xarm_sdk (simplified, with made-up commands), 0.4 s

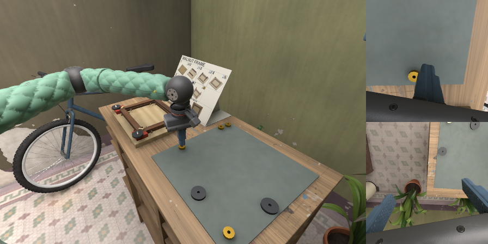R 678 -419 483, 0 0 -100, 0 100 0, 110. L 673 12 96, 0 -1 -100, -86 51 0, 0. Base. Camera 284 -330 519, 64 55 -54, 64 -77 -3
right.set_servo_cartesian([677.8, -418.6, 482.8, 180.0, -0.1, -180.0])
right.set_gripper_position(850)
left.set_servo_cartesian([672.8, 11.7, 95.6, -179.8, -0.3, -121.0])
left.set_gripper_position(0)
base.move(0.0, 0.0, 0.0)

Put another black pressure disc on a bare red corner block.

right.set_servo_cartesian([677.6, -420.0, 482.4, 180.0, -0.1, -180.0])
left.set_servo_cartesian([633.2, -50.7, 92.1, -179.9, -0.3, -121.4])
left.set_gripper_position(309)
base.move(0.0, 0.1, 0.0)
